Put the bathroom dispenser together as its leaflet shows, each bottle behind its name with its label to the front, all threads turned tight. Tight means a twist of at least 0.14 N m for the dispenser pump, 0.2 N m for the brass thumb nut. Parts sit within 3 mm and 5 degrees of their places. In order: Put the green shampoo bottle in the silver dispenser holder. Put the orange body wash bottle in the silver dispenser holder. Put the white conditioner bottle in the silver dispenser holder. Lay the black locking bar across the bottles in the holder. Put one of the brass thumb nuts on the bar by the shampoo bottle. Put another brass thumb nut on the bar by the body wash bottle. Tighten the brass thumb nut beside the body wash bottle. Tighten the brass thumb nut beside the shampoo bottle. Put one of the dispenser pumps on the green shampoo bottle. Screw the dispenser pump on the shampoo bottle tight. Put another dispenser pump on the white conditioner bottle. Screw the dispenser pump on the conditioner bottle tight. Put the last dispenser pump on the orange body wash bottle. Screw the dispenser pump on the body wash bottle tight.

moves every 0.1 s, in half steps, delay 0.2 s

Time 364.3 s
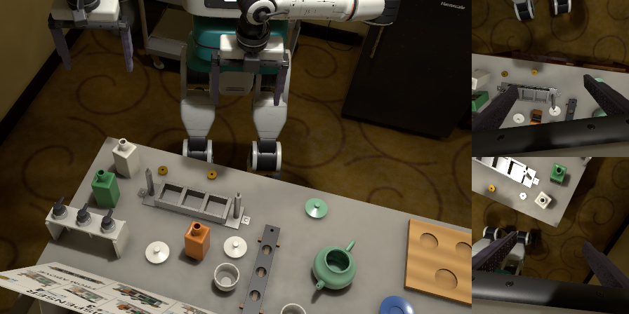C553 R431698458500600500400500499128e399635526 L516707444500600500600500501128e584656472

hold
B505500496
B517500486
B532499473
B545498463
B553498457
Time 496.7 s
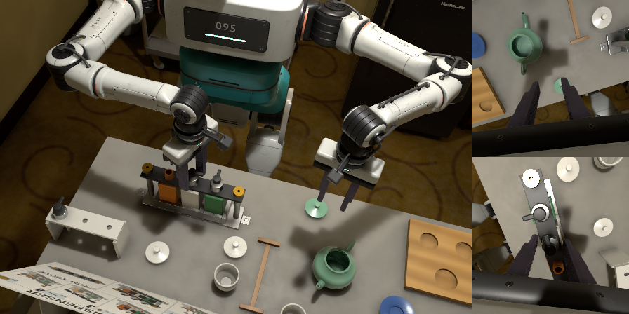C553 R486744413500600500437500423038e419686446 L566733393500600500410500544042e623679440

R500500500500508500500
R500500500500548500500
R500500500500590500500e498492501
R500500500500608500500
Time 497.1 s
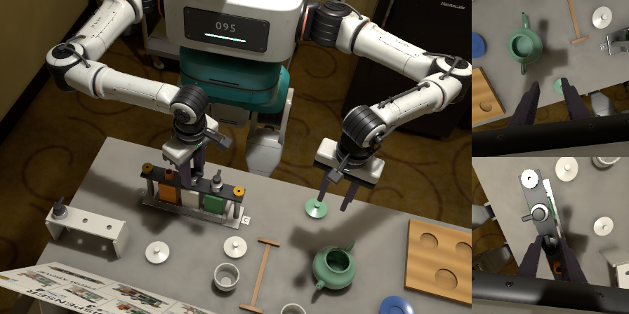C553 R486744413500600500435500424031e419686446 L566733393500600500410500544042e623679440

R500500500500612500500
R500500500500614500500
R500500500500614500500
R500500500500612500500
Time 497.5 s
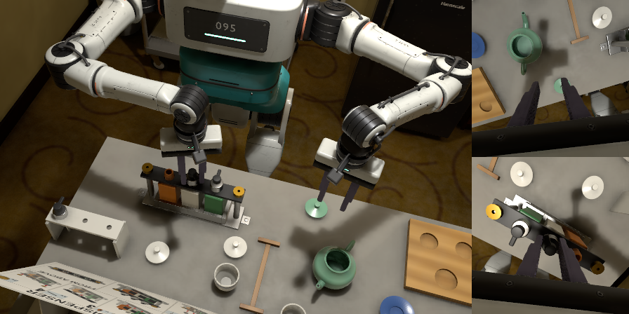C553 R486744413500600500401500488031e419685446 L566733393500600500410500544042e623679440

R500500500500612500500
R500500500500612500500
R500500500500612500500
R500500500500614500500
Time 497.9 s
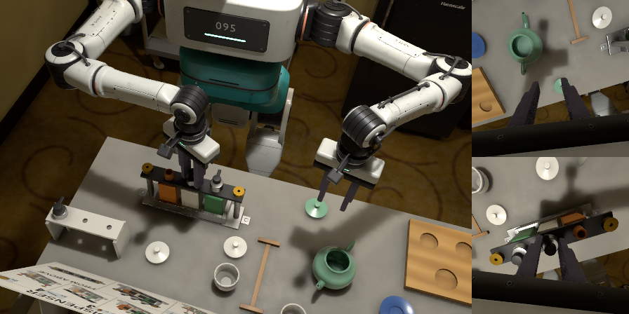C553 R486744413500600500433500574031e419685446 L566733393500600500410500544042e623679440

R500500500500614500500
R500500500500612500500
R500500500500612500500
R500502500500614500500
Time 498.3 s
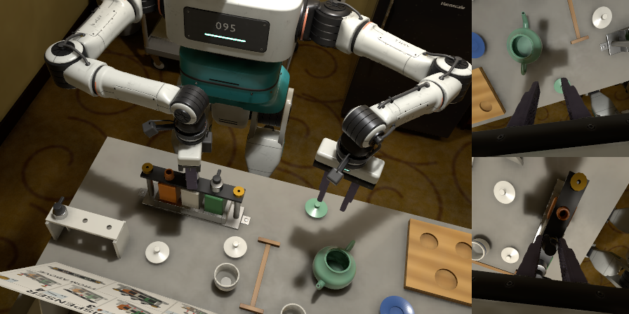C553 R486744413500600500501500600031e419685446 L566733393500600500410500544042e623679440

R500502500500614500500
R500502500500612500500
R500502500500612500500
R500502500500612500500
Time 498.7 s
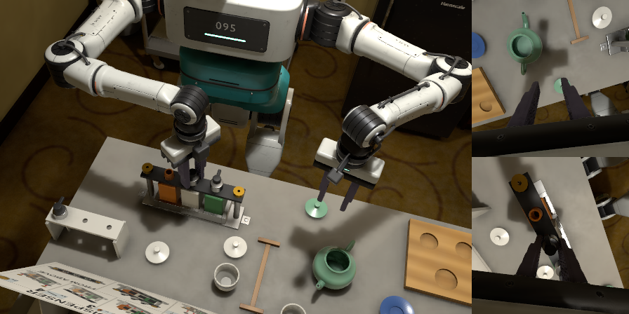C553 R486744413500600500582500557031e419684446 L566733393500600500410500544042e623679440

R500502500500612500500
R500502500500614500500
R500502500500610500500
R500500500500588500500
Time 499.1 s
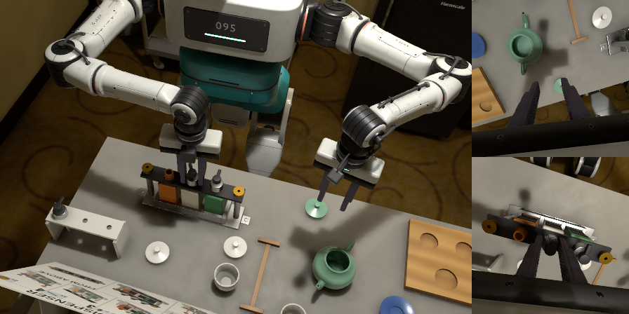C553 R486744413500600500597500476031e419684446 L566733393500600500410500544042e623679440

R500500500500560500500
R500500500500532500500
R499500498500514500500
hold
